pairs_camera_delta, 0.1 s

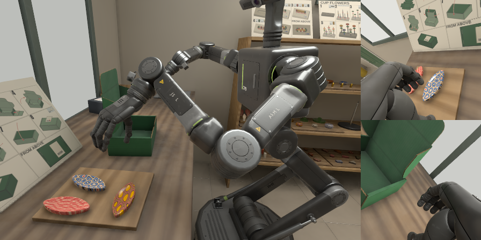R -127 -129 996, -23 94 25, -87 -8 -48, 50, tips 14 15 125, 21 79 125, 4 80 125, -12 80 122, -27 82 109. L -188 60 559, -12 94 32, 78 -11 62, 59, tips 15 -10 124, 21 -84 126, 4 -84 125, -13 -84 122, -27 -87 110. Base. Camera 1167, 4 -93 -35

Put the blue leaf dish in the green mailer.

R: position x=+0 y=+0 z=+0 grip=+1 thumb thumb_x=+0 thumb_y=+0 thumb_z=+0 index index_x=+0 index_y=-1 index_z=+0 middle middle_x=+0 middle_y=+0 middle_z=+0 ring ring_x=+0 ring_y=+0 ring_z=+0 little little_x=+0 little_y=+0 little_z=+0 | L: position x=-20 y=+6 z=-16 rotation rx=+0.7 ry=-9.0 rz=-4.4 thumb thumb_x=+0 thumb_y=+0 thumb_z=+0 index index_x=+0 index_y=+0 index_z=+0 middle middle_x=+0 middle_y=+0 middle_z=+0 ring ring_x=+0 ring_y=+0 ring_z=+0 little little_x=+0 little_y=+0 little_z=+0 | base forward=+0 left=+0 turn_left=+0.0
